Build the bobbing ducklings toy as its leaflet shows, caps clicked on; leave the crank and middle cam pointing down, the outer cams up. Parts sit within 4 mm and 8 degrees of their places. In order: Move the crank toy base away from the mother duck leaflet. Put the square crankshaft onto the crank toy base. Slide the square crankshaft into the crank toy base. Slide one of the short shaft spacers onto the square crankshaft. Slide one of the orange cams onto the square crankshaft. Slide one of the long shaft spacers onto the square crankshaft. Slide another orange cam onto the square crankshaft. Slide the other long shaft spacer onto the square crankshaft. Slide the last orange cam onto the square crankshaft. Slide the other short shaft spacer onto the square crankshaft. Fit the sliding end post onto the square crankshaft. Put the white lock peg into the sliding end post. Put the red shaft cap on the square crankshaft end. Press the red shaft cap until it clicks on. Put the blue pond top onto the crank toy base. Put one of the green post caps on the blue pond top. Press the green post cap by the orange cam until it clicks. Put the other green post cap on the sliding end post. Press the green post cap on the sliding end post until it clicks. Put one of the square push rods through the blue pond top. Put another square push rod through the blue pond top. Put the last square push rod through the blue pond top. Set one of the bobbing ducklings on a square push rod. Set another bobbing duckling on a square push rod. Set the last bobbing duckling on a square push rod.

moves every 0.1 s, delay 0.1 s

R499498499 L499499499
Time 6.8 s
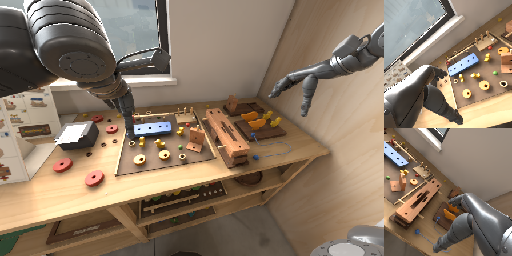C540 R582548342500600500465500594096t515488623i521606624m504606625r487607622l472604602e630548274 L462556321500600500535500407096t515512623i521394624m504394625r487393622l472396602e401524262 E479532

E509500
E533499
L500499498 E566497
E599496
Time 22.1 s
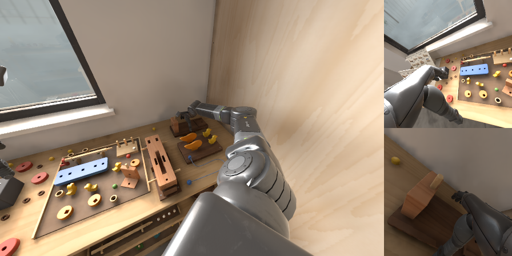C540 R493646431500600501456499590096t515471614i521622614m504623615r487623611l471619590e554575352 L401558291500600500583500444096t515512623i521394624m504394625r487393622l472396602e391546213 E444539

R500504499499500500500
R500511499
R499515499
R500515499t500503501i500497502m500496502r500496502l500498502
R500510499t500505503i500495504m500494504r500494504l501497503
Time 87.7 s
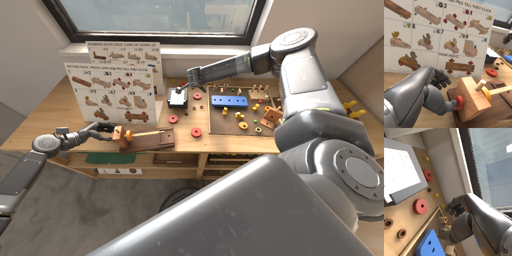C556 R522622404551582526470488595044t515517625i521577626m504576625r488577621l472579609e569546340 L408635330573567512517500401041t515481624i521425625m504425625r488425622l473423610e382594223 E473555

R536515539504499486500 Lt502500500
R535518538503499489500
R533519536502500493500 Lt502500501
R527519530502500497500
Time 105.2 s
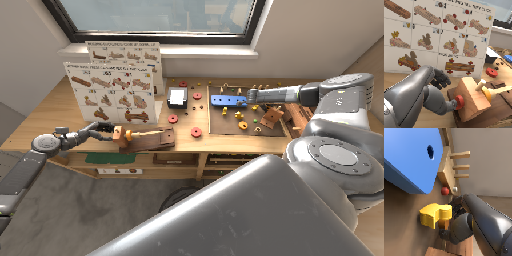C556 R620645381567571476540493591041t515518624i521576626m504571625r488568622l473570609e607560317 L408635330573567512517500401041t515481624i521425625m504425625r488425622l473423610e382593223 E473555

R494480503t500503500i499495499m500501500
R486470505i499496499
R478463507t501503500m500502500
R469460509500499502500t501503500i500497500
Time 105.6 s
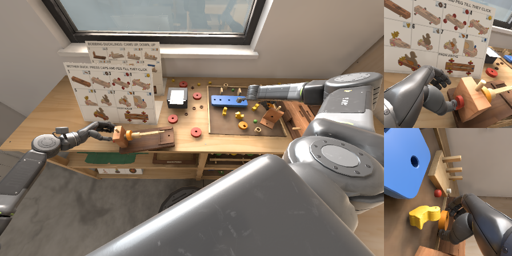C556 R617638383567571476540492591042t514516624i521575625m504572625r488568622l473570609e609559316 L408635330573567512517500401041t515481624i521425625m504425625r488425622l473423610e382593223 E473555

R462459508501498504500m501500500e497488505
R457462504502497508500t500505500i500496500m500499500
R453466501503495512500
R453472496504494515500
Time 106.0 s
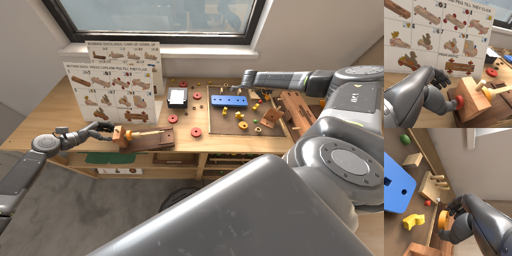C556 R603623386563575480538493592043t515516625i521575626m504573625r488568622l473570609e608554317 L408635330573567512517500401041t515481624i521425625m504425625r488425622l473423610e382593223 E473555

R451475494505493517500t500503499
R449479491505492518500i500497499
R448483488505492518500t500502499
R446488486505492518500
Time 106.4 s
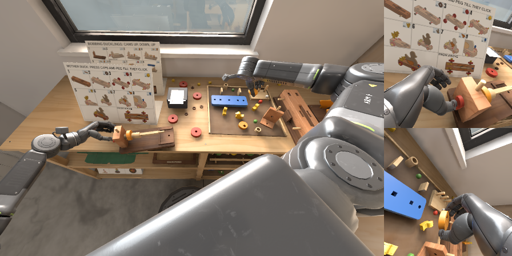C556 R582613385546588490530495595043t514516624i521575626m504572625r488568622l473570609e611552315 L408635330573567512517500401041t515481624i521425625m504425625r488425622l473423610e382593223 E473555

R447491484504493517500t501505500i500496500
R447494482504493517500t501508500i500495500m500499500 Lt501500500
R447496481504493517500t501509499
R448499480504493517500i500493499m500498500r500498500l500499500e497499504
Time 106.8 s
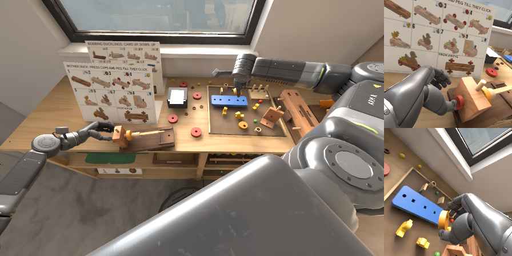C556 R557610378520598501520495598042t514517624i521575626m504572625r488568622l473570609e611552315 L408635330573567512517500401041t515481624i521425625m504425625r488425622l473423610e382593223 E473555

R448502479504493517500t500505499i499494499m500499500e495498506
R448504478505493517500t500504500
R450507477504493516500t501503500i499495499
R451509476504493516500m500501500
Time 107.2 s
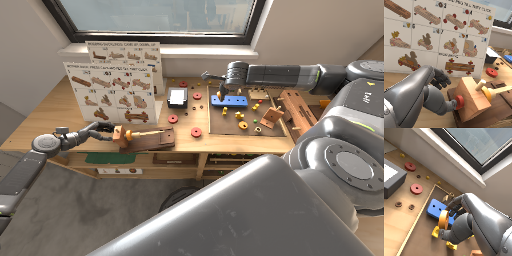C556 R534611370497600509512492599042t514516624i521575626m504571625r488566622l473569609e608552318 L408635330573567512517500401040t515481624i521425625m504425625r488425622l473423610e382593224 E473555

R450510475504493516500t501503500i500496500
R451512474505493516500
R453515473505493516500i500497500
R454517472504493516500t500503500e481519513 Lt500501500
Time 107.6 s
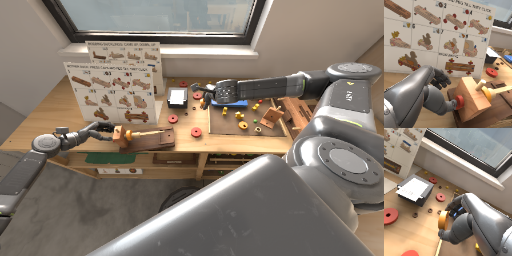C556 R513616360474596513504487599043t515516625i521575626m504572625r488566622l473569609e602558323 L408635330573567512517500401040t515481624i521425625m504425625r488425622l473423610e382593224 E473555

R456518472504493516500e479520513
R457520471504493517500e477525511
R459523470504493517500
R462524471505493516500
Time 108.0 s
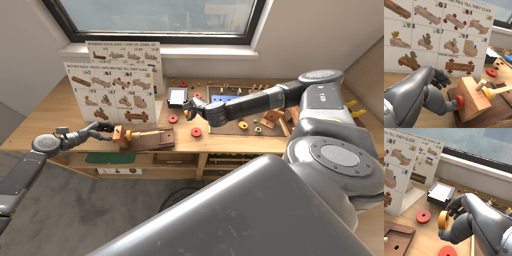C556 R494624349451586515498482598043t514515625i521575626m504572625r488566622l473569609e592569328 L408635330573567512517500401041t515481624i521425625m504425625r488425622l473423610e382593223 E473555

R466524473505493515500
R471522475504494514500e481532498
R477519479503495512500e484526497 Lt500499500
R484514484502496509500
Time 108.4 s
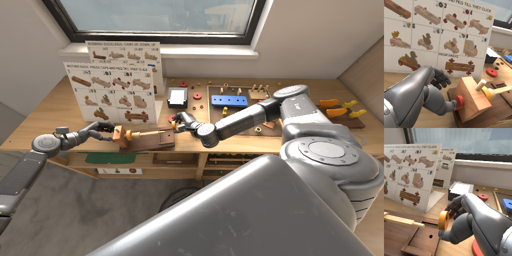C556 R480633338434573514493475597043t514515625i521575626m504572625r488566622l473569609e584582328 L408635330573567512517500401041t515481624i521425625m504425625r488425622l473423610e382593224 E473555

R490509490502498506500
R495504494501499503500
hold
hold
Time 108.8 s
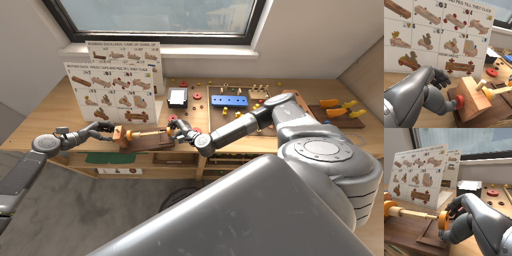C556 R476637334428568514492473596043t514515625i521575626m504572625r488566622l473569609e582586327 L408635330573567512517500401041t515481624i521425625m504425625r488425622l473423610e382593224 E473555

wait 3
R501500501
hold
hold
R501499499
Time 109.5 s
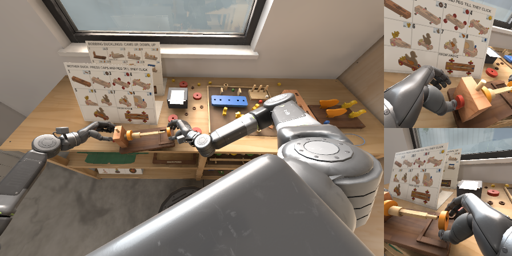C556 R476637335428568513492473596043t514515625i521575626m504572625r488566622l473569609e583586327 L408635330573567512517500401040t515481624i521425625m504425625r488425622l473423610e382593224 E473555

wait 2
R499500499501500501500
R497501498501501502500
R494501497
R490500497501501501500
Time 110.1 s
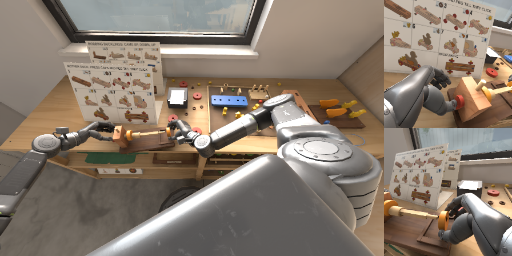C556 R475637334427567514493472596043t514515625i521575626m504572625r488566622l473569609e582587326 L408635330573567512517500401040t515481624i521425625m504425625r488425622l473423610e382593224 E473555

R487498497
R486497497500500499500
R485497497500500499500e483502506
R486497497
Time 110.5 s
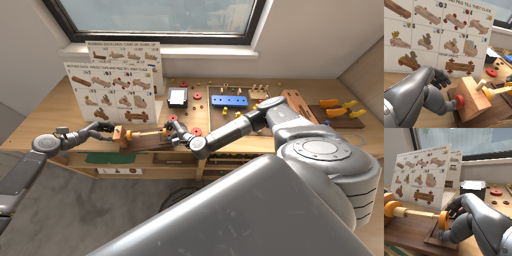C556 R470637333427567515493472596043t514515625i521575626m504572625r488566622l473569609e577590327 L408635330573567512517500401040t515481624i521425625m504425625r488425622l473423610e382593224 E473555

R487498497
R489498498500500499500
R489499498
R488498497
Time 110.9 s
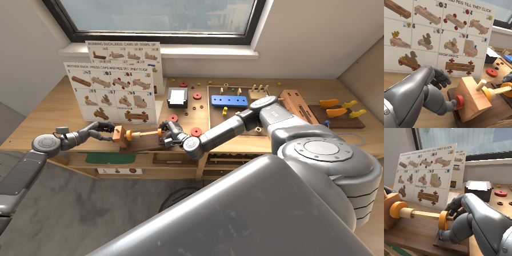C556 R464637332428568515493471596043t514515625i521575626m504572625r488566622l473569609e570591328 L408635330573567512517500401040t515481624i521425625m504425625r488425622l473423610e382593224 E473555

R488498497
R489498497
R490498498
R491498498499500499500
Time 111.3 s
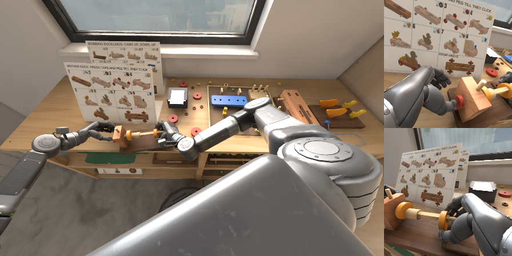C556 R460636332428568515493471596043t514515625i521575626m504572625r488566622l473569609e567593328 L408635330573567512517500401040t515481624i521425625m504425625r488425622l473423610e382593224 E473555

R493498498e490499503
R495498499e492498503
R498499499
hold
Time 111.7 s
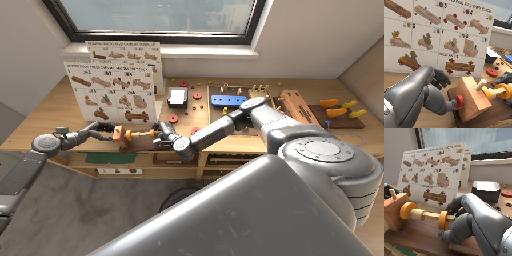C556 R456636331429569515493472596043t514515625i521575626m504572625r488566622l473569609e563593329 L408635330573567512517500401040t515481624i521425625m504425625r488425622l473423610e382593223 E473555

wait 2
Rt501502500i500498500
Rt500501500i500499500 L501498499
R502498499t500499500i500501500m500501500r500501500l500501500 L502498499
R502497499t500499500i500501500m500502500r500502500l500502500 L502498499
Rt500498500i500502500m500503500r500503500l500503500 L502498499500500499500
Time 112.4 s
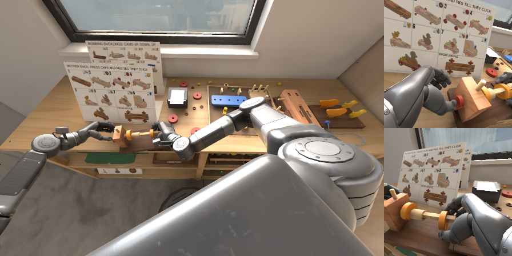C556 R456636331429569515493472596044t514515625i521575626m504572625r488566622l473569609e563593329 L408635330573567512517500401040t515481624i521425625m504425625r488425622l473423610e382593223 E473555

R503497500t500497500i500504500m500505500r500505500l500505500
R506495499t500493500i500509500m500510500r500515500l500515500 Lt501501500
R511490498t501503500i500500499m500501500r500507500l500507500
R519485500t501505500i500497499r500504500
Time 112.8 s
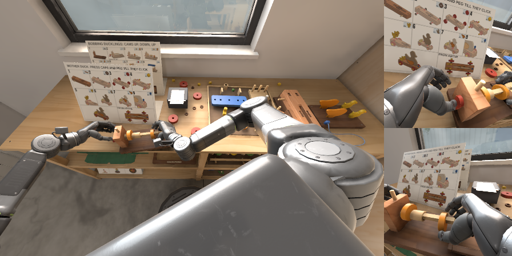C556 R458635331429569515493472596052t514512625i521580626m504578625r488573622l472576609e564592329 L408634330574566512517500401040t514480624i521425625m504425625r488425622l473423610e383593223 E473555

R527481504l500497500
R536478510500500499500e537475502
R542478516500500497500e542468500
R545480524501500494500e545462497
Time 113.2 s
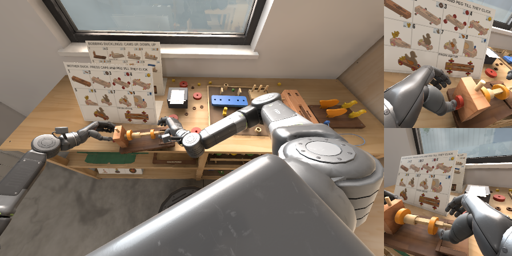C556 R470627333430570515493472596045t515517625i521577625m504576625r488577622l472579609e579583330 L408634330574566512517500401040t514481624i521425625m504425625r488425622l473423610e382593223 E473555

R545483529501500490500e543462493 Lt502501500
R543485533502501486500e538463492
R542488535502501483500e531465491
R541490538502501482500e526468490 Lt503500501
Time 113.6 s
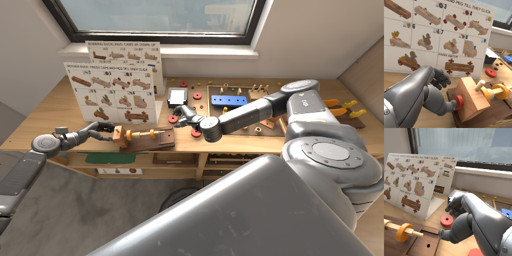C556 R485622344439578516490472595045t515517625i521577625m504576625r488577622l472579609e592571328 L408634330574566512517500401041t514481624i521425625m504425625r488425622l473423610e382593223 E473555

R540492539502501483500e523473489
R538494539502501484500e518478490
R538496541502501484500
R538497542502501483500
